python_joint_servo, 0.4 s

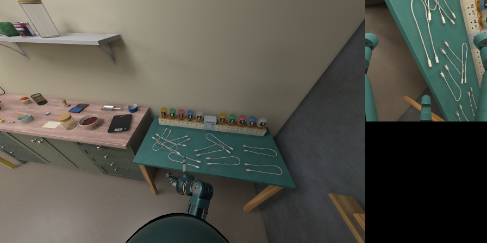R joints 27 -11 127 42 -102 36, 430 -52 151, 76 -6 -65, 26 -89 38, 148, tips 0 -84 153, 73 42 153, -73 42 153. Torso joints 771. Base. Head -6 43. Camera 106 -9 852, 73 -7 -68, -10 -99 0
arm.servo_j([0.478, -0.187, 2.212, 0.740, -1.786, 0.636])
arm.gripper.move(0.148)
arm.move_thumb(0.000, -0.084, 0.153)
arm.move_index(0.073, 0.042, 0.153)
arm.move_middle(-0.073, 0.042, 0.153)
torso.move(0.771)
base.move(0.000, 0.000, 0.000)
head.move(-0.102, 0.748)

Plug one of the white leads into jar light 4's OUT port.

arm.servo_j([0.472, -0.188, 2.212, 0.737, -1.782, 0.639])
base.move(0.078, 0.003, 0.081)
